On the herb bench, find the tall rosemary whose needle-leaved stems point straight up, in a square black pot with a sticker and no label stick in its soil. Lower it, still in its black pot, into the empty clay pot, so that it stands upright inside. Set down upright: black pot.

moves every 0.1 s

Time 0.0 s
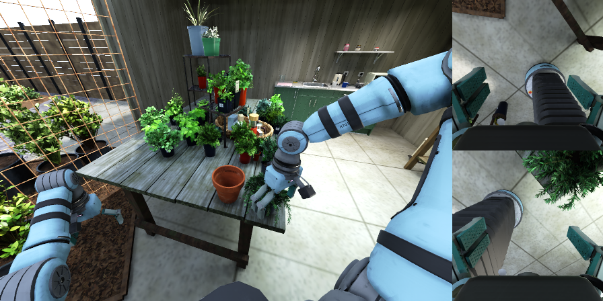C533 R535598323500600500589500545120e573503294 L388629322500600500589500545120e415583270

hold
R500497500 L500497500
R500490500e500491500 L500490500e500491500
R500482500e500482500 L500481500e500482500
R500475500e500476499 L500474500e500475500
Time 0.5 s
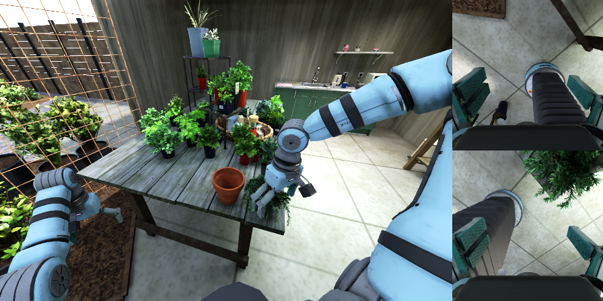C533 R535597323500600500589500545120e574504293 L388628322500600500589500545120e415584270

R500475499e500476498 L500475499e500477500
R500477499e500478499 L500477499e500478500
R500480500e500479501 L500481499e500480500
R500486500e500482505 L500486500e501482499
R500493500e500489505 Le501488499
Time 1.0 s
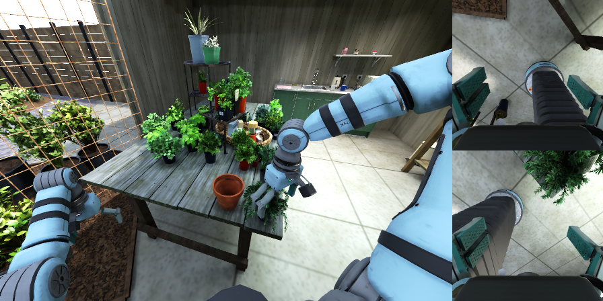C533 R535597323500600500589500545120e573504293 L388629322500600500589500545120e415584270

hold
hold
hold
hold
R500499500
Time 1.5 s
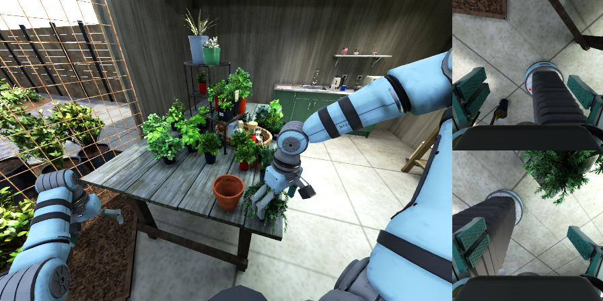C533 R535598322500600500589500545120e574504294 L388629322500600500589500545120e415583269

R496499500500503502500
R488500500499509508500
R475500500497518516500
R462496502495528525500
R452489505491538533500
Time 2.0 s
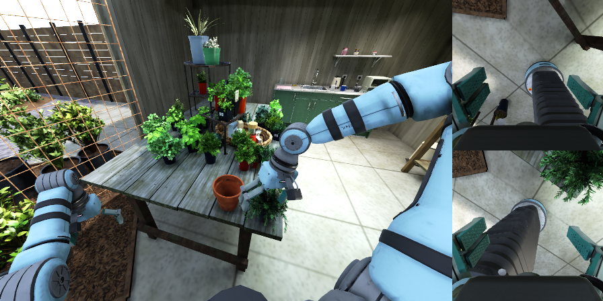C533 R523597323474597500595525515120e578507295 L388629322500600500589500545120e415583270

R443478511485548541500
R441464520476555548500
R448450532467559554500
R460438545456562561500
R480435556447559565500
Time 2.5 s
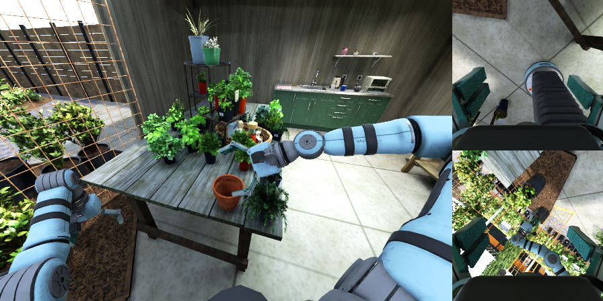C533 R499578336417553519523563426120e596527296 L388629322500600500589500545120e415583270

R503440565438556570500
R525454571432552575500
R542478568430545576500e510584500
R551505562429539579500
R550531549433534576500
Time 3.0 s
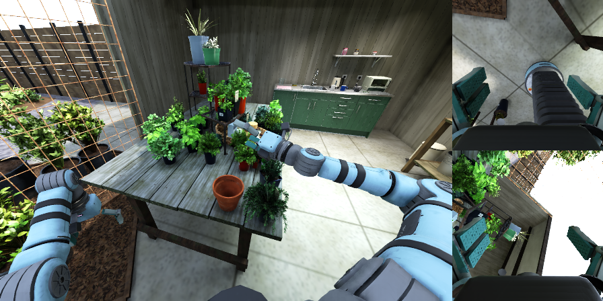C533 R513560370432497573454424454120e603565295 L388629322500600500589500545120e415583269

R542553535434532573500
R529566519438529567500
R513569504445525558500
R501566493450522550500
R492560485456518542500
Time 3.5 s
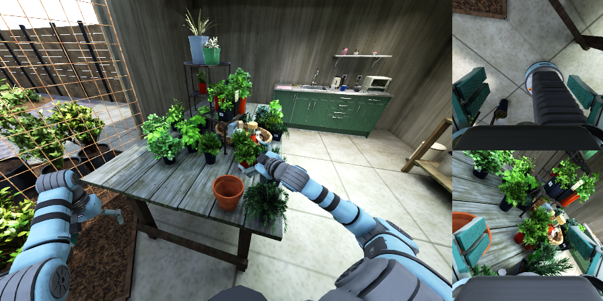C533 R526592379464528589562436545120e592595293 L388630322500600500589500545120e415584269

R488547483465514531500
R488533484473510521500
R491520488482506513500
R496509494491502506500
hold
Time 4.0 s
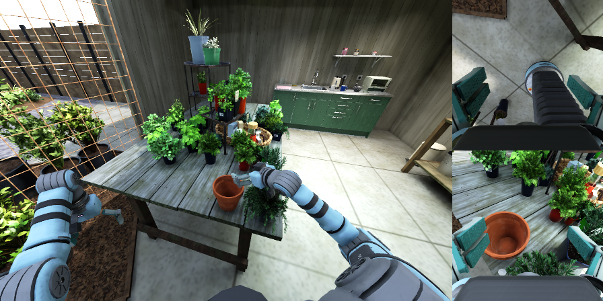C533 R521608372463549579586485550120e584605292 L388630322500600500589500545120e415583270

R500500500
hold
hold
R508499502498502499500
R520498505495506497497
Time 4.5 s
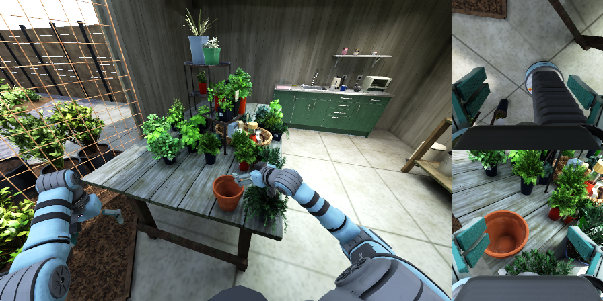C533 R522608373464550579586485549120e585604293 L388630322500600500589500545120e415583270

R531497507492509495500
R539496509491512494496
R543495510490513494500
R545495510489514494500
R544495510489514493500
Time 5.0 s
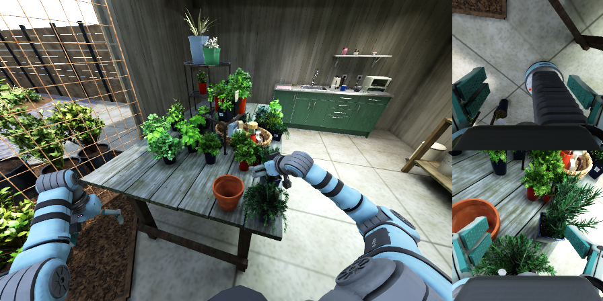C533 R544606377486567573593484532116e593590297 L388630322500600500589500545120e415583269

R544495510489514493496
R542497510489513493500
R540500509489514493500
R533510508492511497500
R525521507496506503500
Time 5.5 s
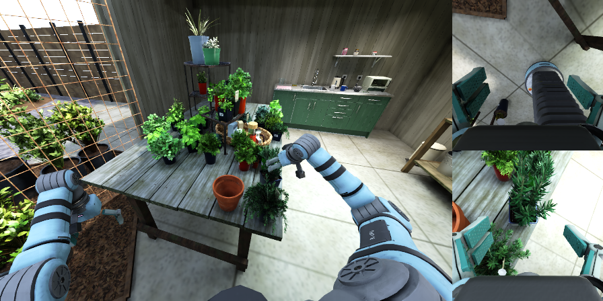C533 R562606382505579562597481517112e591586302 L388630322500600500589500545120e415584269

R516533506501501508500
R507542503504498512500 L501499499
R501541502505496512500
R499534501504496510500
R498522501502497507500
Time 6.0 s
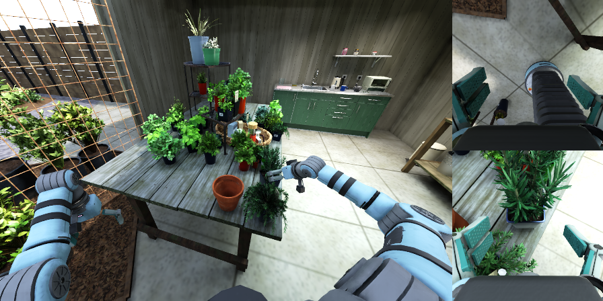C533 R566627384489575565598498519112e599582294 L388630322500600500589500545120e415584270

R499509500501499503500
hold
hold
hold
hold
R498511510500499500497
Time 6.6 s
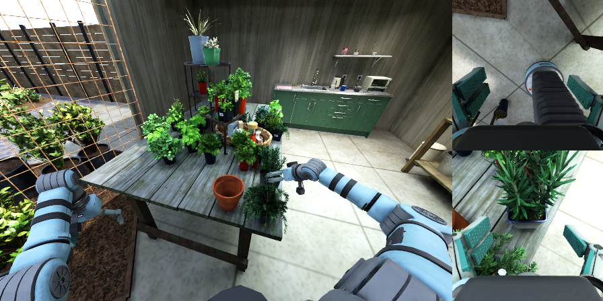C533 R566628384487574566598500519111e600582293 L388630322500600500589500545120e415584270

R495521520
R492526525
R492525525
R493521523
R494516520
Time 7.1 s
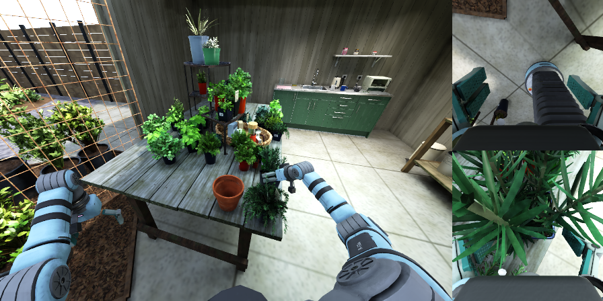C533 R563639396486575564598501521109e583600299 L388630322500600500589500545120e415584269

R495513518
R496511516501501499497
R498507510
R499503504501500500500
R499500501501500500500
